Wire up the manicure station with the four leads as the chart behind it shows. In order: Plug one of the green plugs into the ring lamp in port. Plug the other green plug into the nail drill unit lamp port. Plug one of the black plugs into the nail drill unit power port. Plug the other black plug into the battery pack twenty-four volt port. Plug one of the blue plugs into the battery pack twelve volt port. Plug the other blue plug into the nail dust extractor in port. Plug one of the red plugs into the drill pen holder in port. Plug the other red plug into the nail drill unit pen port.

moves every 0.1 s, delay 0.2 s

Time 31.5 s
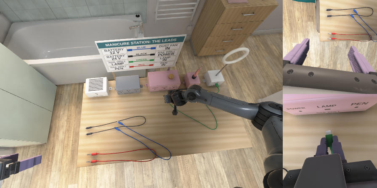C566 R541707338493591540599500516016e611615278 L396629244520595524598480496094e370567155 E481566

R499507518
R499502515
R499500509
hold
hold
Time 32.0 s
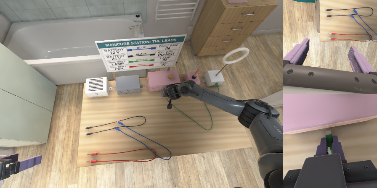C566 R540710347495591541599500511016e605618281 L396629244521595524598480496094e370567155 E481566

hold
hold
R500499503
R499499507
R499498510500501500500
R499498511
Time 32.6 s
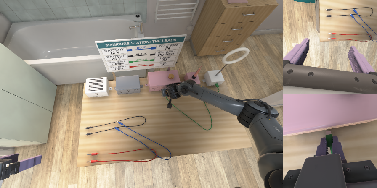C566 R540710349495591541599500511016e604618281 L396629244521595524598480496094e370567155 E481566

R499496515
R499494519501500500500
R499494518
R500494513
R500496509
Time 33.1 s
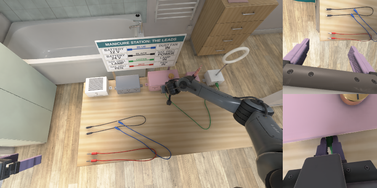C566 R539709351496592538599500511016e601618283 L396629243521595524598480496094e370567155 E481566

R500498504
R500500501
R500501498
hold
hold
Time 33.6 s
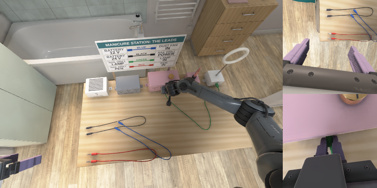C566 R539710351496591541599500511016e603618282 L396629244521595524598480496094e370567155 E481566

hold
R500501498500500500518
hold
hold
hold
hold
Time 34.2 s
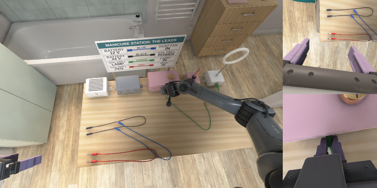C566 R539710351496591542599500511016e603618281 L396629244521595524598480496094e370567155 E481566

hold
hold
hold
R500494497e503495503
R501485493
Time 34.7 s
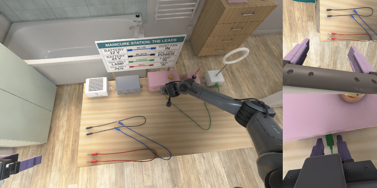C566 R539710350496591541599500511034e603618281 L396629244521595524598480496094e370567155 E481566

R502479489
R502479484
R502477480
R503476474
R503478473
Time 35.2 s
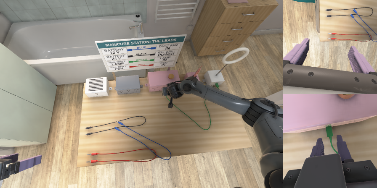C566 R540699343496591541599500511034e610614280 L396629244521595524598480496094e370567155 E481566

R502483477
R501489485
hold
R500499499
hold
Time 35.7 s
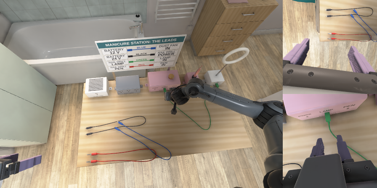C566 R541691333496591541599500511034e615612277 L396629244521595524598480496094e370567155 E481566

hold
B502504500
B506513500
B511526500
B516539500
B520548499
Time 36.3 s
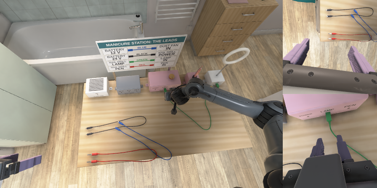C566 R542691333496591541599500511034e613612278 L396629244521595524598480496094e368567155 E481566

B523553499
B523553500
B521549500
B517540500
B512529500
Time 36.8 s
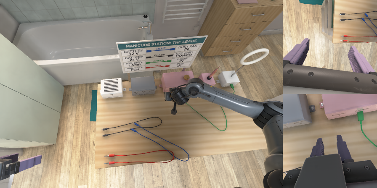C566 R541691333496591541599500511034e615612277 L395629244520595524598480496094e370567155 E481566

B506515500
hold
hold
hold
hold
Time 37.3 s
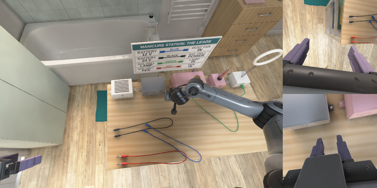C566 R542691333496591541599500511034e615612278 L396629244521595524598480496094e370567155 E481566

hold
hold
R483502491500490500500
R466504481500480500500
R458505476500476500500
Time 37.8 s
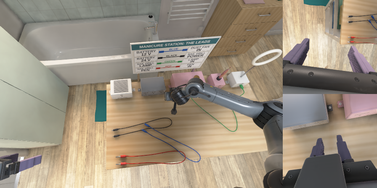C566 R541691333495591541599500512034e615612278 L396629244521595524598480496094e370567155 E481566

R458504476500475500500
R458504476500474500500
R457505475500474500500e484506508
R457505475500474500500
R458504475500474500500
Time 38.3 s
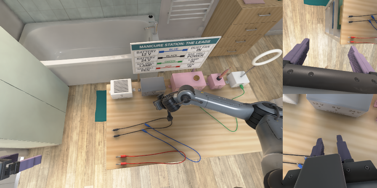C566 R515694318476591533580499560034e607617280 L396629244521595524598480496094e370567155 E481566

R458505474499475500500
R458505474499475500500
R459505474500474500500
R459504474500474500500e470504510
R459504474500475500500e466503511
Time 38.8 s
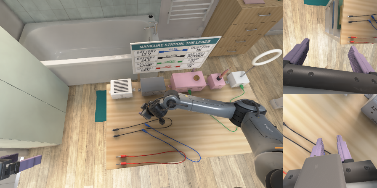C566 R494697305464591519546500589034e593622284 L396629244520595524598480496094e370567155 E481566

R459504475500475500500
R460505473499475500500
R461505474499475500500
R466507478500479500500
R472509483500484500500
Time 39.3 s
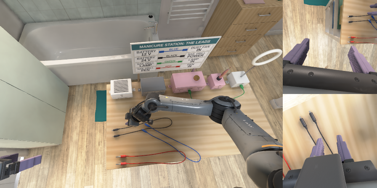C566 R470700289459591497494500600034e572623288 L396629244520595524598480496094e370567155 E481566

R481513489500491500500
R488515495500496500500
R495511498
hold
hold
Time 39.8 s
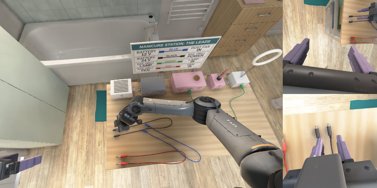C566 R460706284461591491477500597034e560625287 L396629244520595524598480496094e370567155 E481566

hold
hold
R496510499
R492519498
R491521497
R492518498
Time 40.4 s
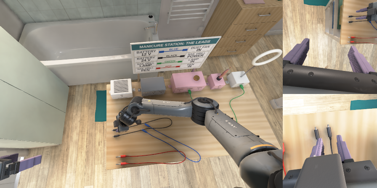C566 R459709284461591491477500597034e558626286 L396629244521595524598480496094e370567155 E481566

R494514499
R495511499
R496509499
R498508499
hold
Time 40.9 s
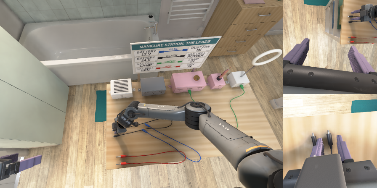C566 R455717283461591491477500597034e553628283 L396629244521595524598480496094e370567155 E481566

hold
R500502500500500500466
hold
hold
hold
hold
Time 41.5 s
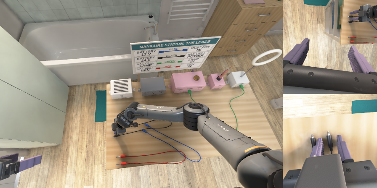C566 R455718282461591491477500597026e552628282 L396629244521595524598480496094e370567155 E481566

hold
hold
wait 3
R501486503e505494507
R502471505e510490513
R504462509500501500500e512489514
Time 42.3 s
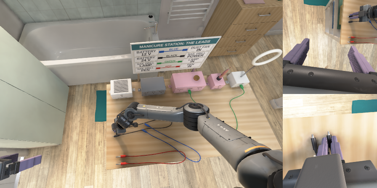C566 R455718282461591491477500597011e553627284 L396629244521595524598480496094e370567155 E481566

R507461511500503500500e514489512
R514469523500510500500e520491510
R521481537499517500500e525494507
R527492544499522500500e527497504
R529498545500524500500e528498501
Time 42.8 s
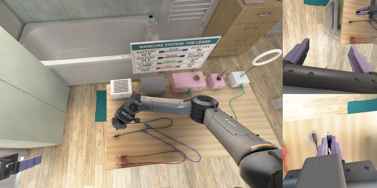C566 R460700291459591496488500599011e563622290 L396629244521595524598480496094e370567155 E481566

R534502541500524500500e530499498
R540502537500524500500
R546503533501524500500
R551504527500524500500
R556504522500524500500
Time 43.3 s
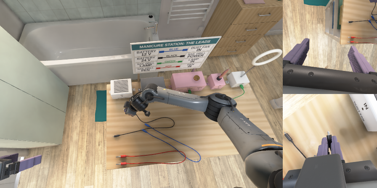C566 R479699314461591513533500594011e581622288 L396629244521595524598480496094e370567155 E481566

R559504519500523500500e543493488
R561505515500522500500e543490487
R561505512500521500500e541490485
R561506510500521500500e538489483
R562506510500521500500e536487483
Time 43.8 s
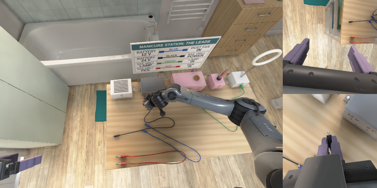C566 R511701325471591528570500571011e604618281 L396629244521595524598480496094e370567155 E481566

R562505510500521500500e533485484
R562505509500521500500e530483485
R562505509500521499500e526483486
R560506509500521499500e523484487
R554507510501519500500e517487490
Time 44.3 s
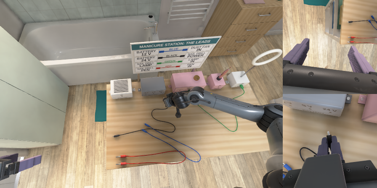C566 R545704330484591537593501537011e622610272 L396629244521595524598480496094e370567155 E481566

R545509512501515500500
R526510515500509500500
R508511518
R498507518500501500500
R498502515
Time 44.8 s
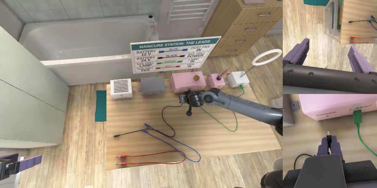C566 R567709338495591540599500511011e625607270 L396629244521595524598480496094e370567155 E481566

R499500509
hold
hold
hold
hold
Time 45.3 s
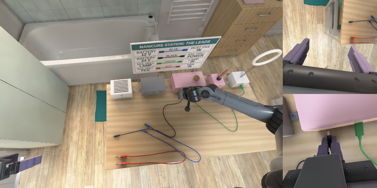C566 R567710342495591540599500511011e623609272 L396629244521595524598480496094e370567155 E481566

hold
R500500502
R500500505
R500500507
R500499507
R499498508
